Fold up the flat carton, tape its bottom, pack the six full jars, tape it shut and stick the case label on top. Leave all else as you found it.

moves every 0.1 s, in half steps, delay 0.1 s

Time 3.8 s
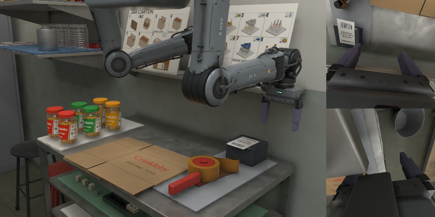C515 R593583498500600500570500429094e523537441 L541566559500600500430500571094e457536538

hold
B498501500
B493504499
B485507499
B477511499
B471515498
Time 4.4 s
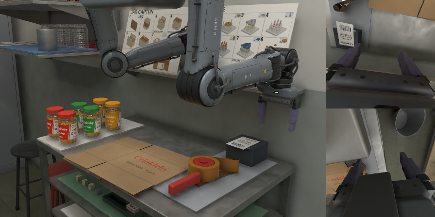C515 R589582496500600500570500428094e520537440 L537566557500600500430500571094e453536537

B465518497
B458521497
B453523497
B449526497
B445528496
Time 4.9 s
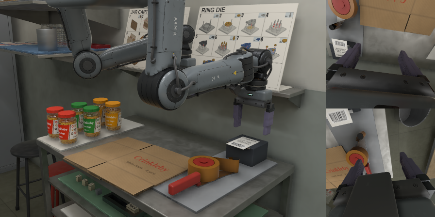C515 R562583486500600500569500428094e491537430 L510566547500600500431500572094e425536528

B443529496
B441530496
B439530496
B439530496
B439530496
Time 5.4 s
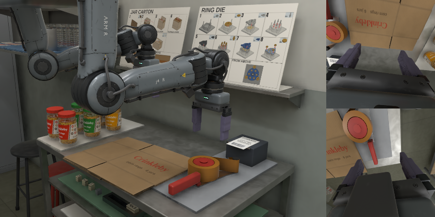C515 R526583473500600500568500427094e454537419 L475566536500600500432500573094e390536518

B441530496
B444529496
B447527496
B451524497
B456522497
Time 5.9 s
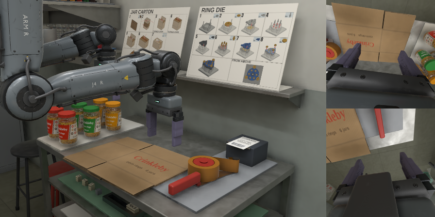C515 R495583463500600500567500426094e426537410 L446566526500600500433500574094e363536510

B461520497
B467517498
B474513498
B481509499
B487506499
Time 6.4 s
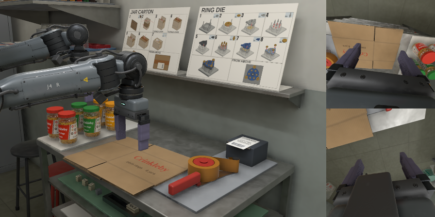C515 R474583456500600500566500425094e402537403 L425566520500600500434500575094e340536504

hold
hold
hold
hold
hold
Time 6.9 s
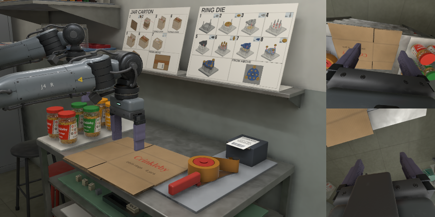C515 R473583456500600500566500425094e400537403 L424566519500600500434500575094e339536503

hold
hold
L502502499502502499500
L507508497502508495500
L515516494505516491500e488502514
L521526489510524487500e481502527
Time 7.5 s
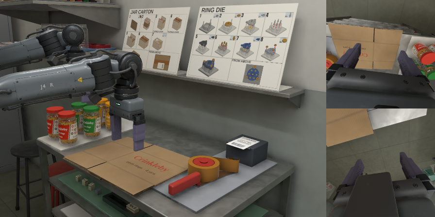C515 R473583456500600500566500425094e400537403 L425567519502600501436500577094e338537503

L523534488515532483500e475500532
L522544486518540481500e469500535
L517552489524546479500e463498542
L508558492528550479500e457496546
L492562497535554481500e453492548
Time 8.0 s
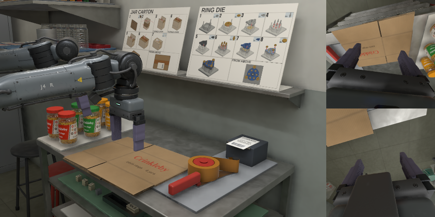C515 R473583456500600500566500425094e400537403 L431579515522596515469493595094e328536516

L477562503542556482500e450488551
L462560514548556486500e448486552
L448554522553556491500e449482550
L435544527553554493500e448478548
L426532531554550495500e450476545
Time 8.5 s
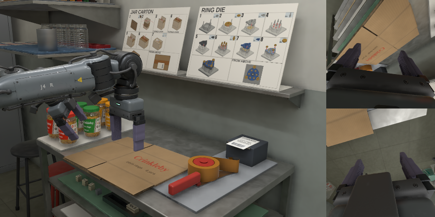C515 R473583456500600500566500425094e400537403 L423594518545583534513457589094e317533527

L423522533554544499500e456476540
L428512530550538501500e463478535
L435504527543532499500e469480528
L445498523535526501500e473482522
L461496516525518503500e482486514
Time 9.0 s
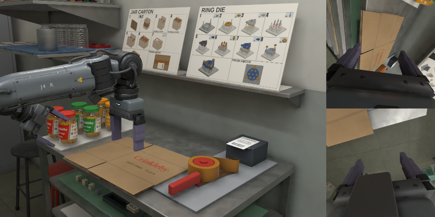C515 R473583456500600500566500425094e400537403 L401599527565560547542421543094e304526539

L477498507515510500500e492494508
Le498498501
hold
hold
hold
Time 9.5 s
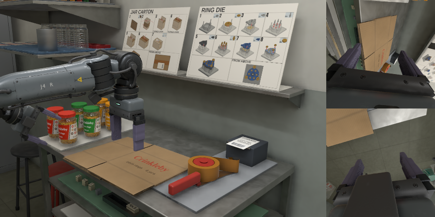C515 R473583456500600500566500425094e400537403 L397599529568556548545417533094e303524540

hold
R502500504
R501500513501496497500
R502502525504492494500
R502502536505488491500e509502496
R501502549508484488500e517502493
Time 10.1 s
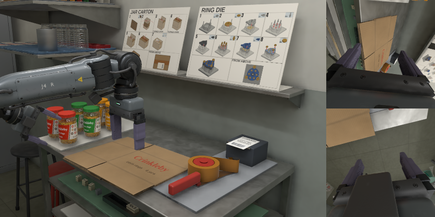C515 R473583459502600501568500427094e401537403 L397599528568556548545417533094e303525540

R501504560509482485500e519500494
R496506569508478484500e522500495
R492508573509474481500e523500493
R485510573510470478500e522500491
R479512574510468476500e524498490 L498500501501500502500
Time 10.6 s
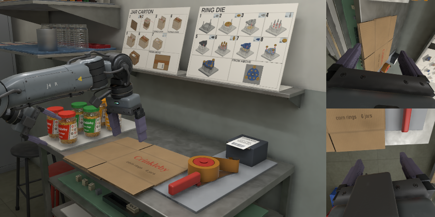C515 R472585478517598512582492444094e408537400 L397599528568556548545417533094e303525540

R474516572508468473500e528496488
R468518563507466471500e529496488
R462520553505464470500e529496486 L500500500
R458522539503464466500e528496484
R458524529502464464500e529494481
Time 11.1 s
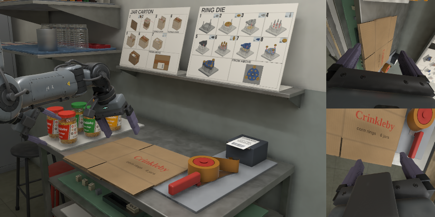C515 R465589494535590525591473469094e415537398 L397599529567556548546417532094e303525540

R456526514501462465500e531492481 L500500500
R457526501498462464500
R459524489497464462500
R461522480497466462500e528490479
R463520470495468463500e533488480
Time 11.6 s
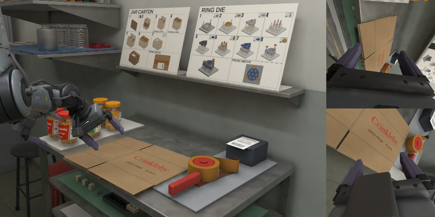C515 R452596497554573542579439504094e424534391 L397599529567556548546417533094e303525540

R471514462496470465500e528488479
R472512460495470467500e526488478
R476508458496472469500e523488482
R481504460497476471500e520490485
R483502464496480476500e516492487
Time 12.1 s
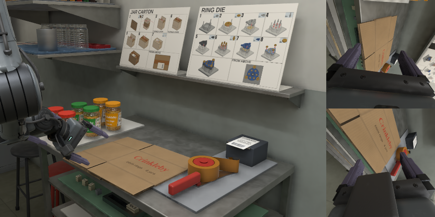C515 R444600486561556556551418526094e431531385 L397599529567556548546417533094e303525540

R487502469499484481500e512492488
R491500473498488486500e510492492
R494500481497490488500e508494492
R495500489500494494500e503498497
hold
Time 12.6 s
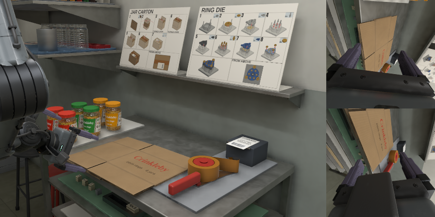C515 R441600478562547563533412534094e434529383 L397599529567556548546417533094e303525540

hold
hold
R508542518500500500460 L528524495500500500460
R516584539500500500460 L556546489500500500460
R521594545500500500460 L569552488500500500460
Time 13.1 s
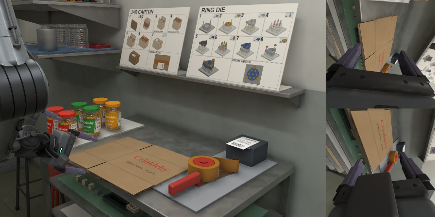C515 R442606481562547563533412533094e430532389 L401603528567556548546417532094e308528536

R517588541 L564554488
R507554523498500501460 L564556486
R502518506498500501460 L560550488500500500460
R501502497498500501470 L537530491500500500460
R499500498 L511508495498500501460
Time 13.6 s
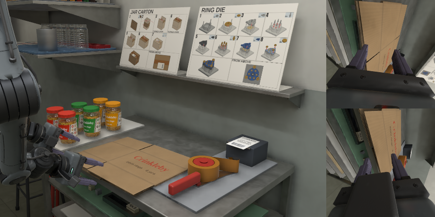C515 R445621488562547563533412533038e424535398 L418617524567555549545417532047e323534525

L496500502498500501460
hold
L500500500
hold
hold
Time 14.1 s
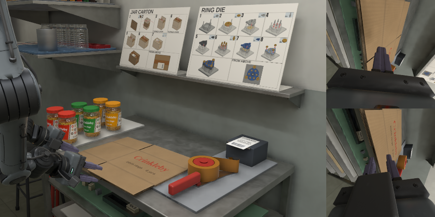C515 R445621488562547563533412533030e424535398 L419617524567556548545417533000e322534526

hold
hold
R510514509 L537524495
R519526518 L570548492
R525524518 L564544488
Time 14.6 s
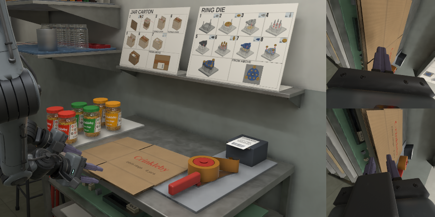C515 R447624490562547563533412533030e423536402 L426622524568556548545417533000e330535520

R517520515 L530534489
R509512516 L505526491
R511502515 L495518493
R514498512 L491516493
R509500505 L486518488
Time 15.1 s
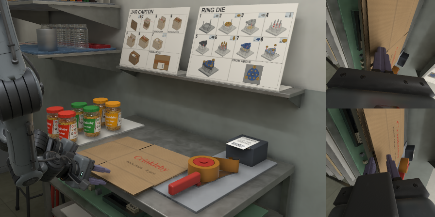C515 R451627494562547563533412533030e423536407 L430628522568555549544416533000e337536512

R503502503 L486518488
R502500499 L486516488498502505500
R502490499
R502480499e521496489
R503468503e531494485
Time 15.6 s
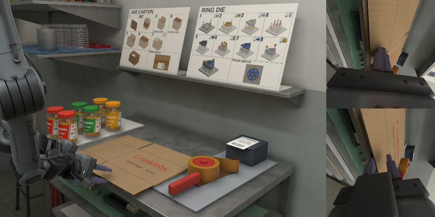C515 R452625495562547563533412534031e425535405 L430628522569554549543416532000e337536511

R507458506502498499500
R511454511506486504500
R514452513510474509500
R518454516514470512500
R518460516515468511500 L487516490
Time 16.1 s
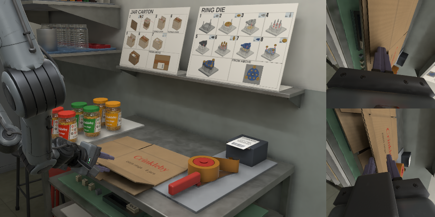C515 R454614497547547574534412534031e440529395 L430628522569554549543416532000e337536512

R510476509515468511500
R499496498514468512500
R488518488513468510500
R481534482513468510500
R481542482514468512500
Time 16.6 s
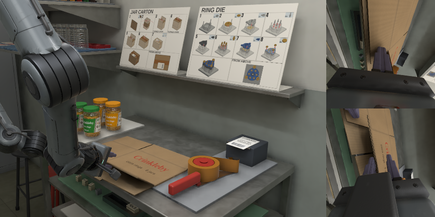C515 R453614496520541589533412534031e449524392 L430628522569554549543416532000e337536512

R485542485512470512500
R488528488506482508500
R495510493501494502500
hold
hold
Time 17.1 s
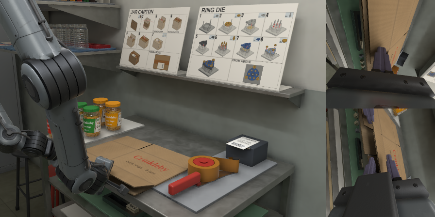C515 R451621494502536593533412534030e446527397 L430628522569554549543416532000e337536512

hold
hold
R496502495
R495502493
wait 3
R519502483500498500500
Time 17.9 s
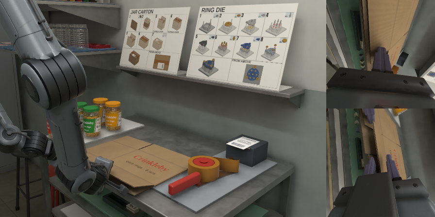C515 R451621494502536593533412534030e446527396 L430628522569554549543416532000e337536512

R539502473500496500500
R535492479
R512484497
R501488502
hold
